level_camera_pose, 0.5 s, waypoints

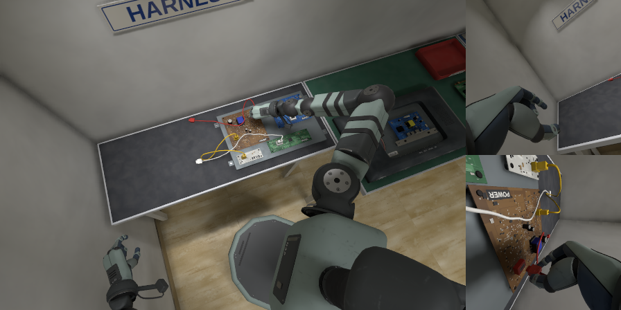R 105 925 548, -23 78 59, -95 -4 -32, 7, tips 13 25 105, 13 53 106, 5 37 55, -8 35 49. L -271 691 -5, -3 87 50, 62 41 -67, 21, tips 13 -16 104, 13 -63 105, 5 -37 62, -8 -34 55. Base. Camera 985, 1 94 35, 100 -1 0
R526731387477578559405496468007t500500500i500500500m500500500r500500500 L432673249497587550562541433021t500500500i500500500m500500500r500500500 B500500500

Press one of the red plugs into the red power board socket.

R526733387477577559405496468000t501508498i501491498 Lr500500501
